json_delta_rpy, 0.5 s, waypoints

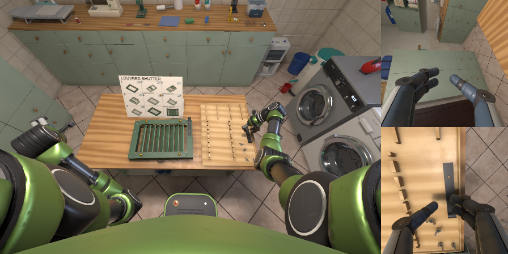R 571 -383 66, 0 0 -100, 2 -100 0, 23, tips 0 -21 146, 12 20 147, -12 20 147. L 391 588 423, 64 72 -26, -20 -17 -96, 20, tips 0 19 146, 12 -18 147, -12 -18 147. Base. Camera 100 0 931, 49 1 -87, 2 -100 0

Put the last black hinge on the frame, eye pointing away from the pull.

{"right": {"position": {"x": -2.7, "y": 6.1, "z": -41.7}, "rotation": {"roll": 0.0, "pitch": 0.2, "yaw": 0.5}, "thumb": {"thumb_x": 0.0, "thumb_y": -0.4, "thumb_z": 0.4}, "index": {"index_x": 0.0, "index_y": 0.3, "index_z": 0.1}, "middle": {"middle_x": 0.0, "middle_y": 0.4, "middle_z": 0.0}}, "left": {"position": {"x": 0.0, "y": 0.8, "z": -0.4}, "thumb": {"thumb_x": 0.0, "thumb_y": -0.1, "thumb_z": 0.0}, "index": {"index_x": 0.0, "index_y": 0.1, "index_z": 0.1}, "middle": {"middle_x": 0.0, "middle_y": 0.1, "middle_z": 0.1}}, "base": {"forward": -0.1, "left": -0.1, "turn_left": 0.0}}
